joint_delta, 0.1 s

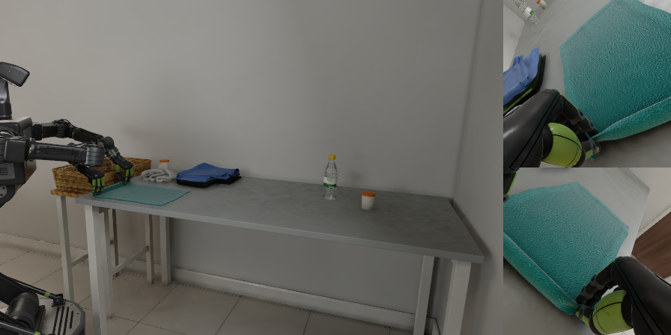R joints 79 -13 -98 100 -128 115 -39, 345 119 825, 5 5 -100, 86 -51 1, 0, tips 15 38 124, 21 53 126, 5 52 124, -12 47 122, -27 49 110. L joints 84 70 -97 111 74 -42 10, 474 265 826, 3 3 -100, -81 59 0, 1, tips 15 -34 125, 21 -51 126, 2 -49 126, -12 -47 122, -27 -49 109. Torso joints 343. Base. Camera 391 -1703 1314, 37 91 -21, 93 -37 2

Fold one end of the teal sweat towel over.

R518512524515517510497500t506540477i498476488m499490495r500500500l500500500 L518494514501517473500499t506455475i498523488m503512494r500500500l500500500 B500500500
